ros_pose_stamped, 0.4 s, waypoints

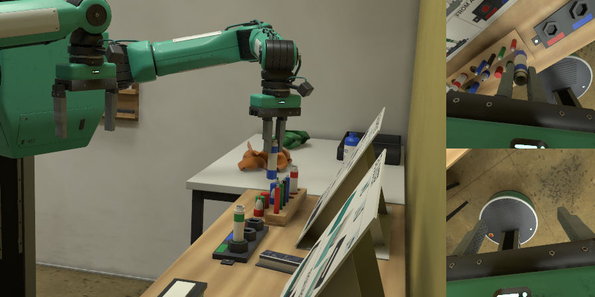R 458 -201 256, 0 0 -100, 0 -100 0, 110. L 612 226 185, -1 1 -100, -43 -90 0, 19. Base. Camera 1360 -1026 453, -57 80 -19, 81 58 4
right_pose: {position: {x: 0.4584, y: -0.2012, z: 0.2556}, orientation: {x: 1.000, y: 0.000, z: -0.001, w: 0.000}}
right_gripper: {position: 0.1100}
left_pose: {position: {x: 0.6123, y: 0.2259, z: 0.1855}, orientation: {x: -0.975, y: 0.220, z: 0.003, w: 0.002}}
left_gripper: {position: 0.0195}
base: {forward: 0.0000, left: 0.0000, turn_left: 0.000}

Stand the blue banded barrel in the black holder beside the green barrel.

right_pose: {position: {x: 0.4585, y: -0.2020, z: 0.2551}, orientation: {x: 1.000, y: 0.000, z: -0.001, w: 0.000}}
left_pose: {position: {x: 0.6447, y: 0.0966, z: 0.1529}, orientation: {x: -0.977, y: 0.215, z: 0.001, w: 0.000}}
left_gripper: {position: 0.0135}
